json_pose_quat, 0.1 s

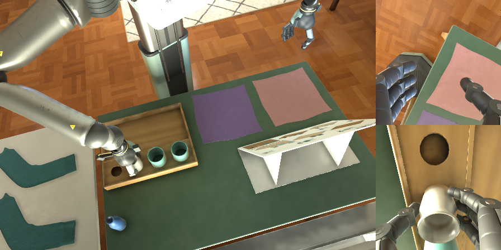R 288 -413 63, -2 2 -100, -94 34 2, 51, tips 0 -35 145, 23 22 147, 0 33 146, -23 24 147. L 272 452 154, 1 0 -100, 100 0 1, 68, tips 0 44 145, 23 -42 146, 0 -42 146, -23 -42 146. Base. Camera 733 -363 933, -45 22 -87, 57 82 -9
{"right": {"position": [0.288, -0.413, 0.063], "rotation": [0.000, -0.574, 0.819, 0.014], "gripper": 0.051, "thumb": [0.000, -0.035, 0.145], "index": [0.023, 0.022, 0.147], "middle": [0.000, 0.033, 0.146], "ring": [-0.023, 0.024, 0.147]}, "left": {"position": [0.272, 0.452, 0.154], "rotation": [0.003, 0.706, 0.708, 0.003], "gripper": 0.068, "thumb": [0.000, 0.044, 0.145], "index": [0.023, -0.042, 0.146], "middle": [0.000, -0.042, 0.146], "ring": [-0.023, -0.042, 0.146]}, "base": [0.000, 0.000, 0.000]}

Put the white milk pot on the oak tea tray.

{"right": {"position": [0.288, -0.413, 0.074], "gripper": 0.052, "thumb": [0.000, -0.036, 0.145], "index": [0.023, 0.023, 0.147], "middle": [0.000, 0.034, 0.146], "ring": [-0.023, 0.025, 0.147]}, "left": {"position": [0.273, 0.451, 0.155], "index": [0.023, -0.042, 0.147], "middle": [0.000, -0.042, 0.147], "ring": [-0.023, -0.042, 0.147]}}
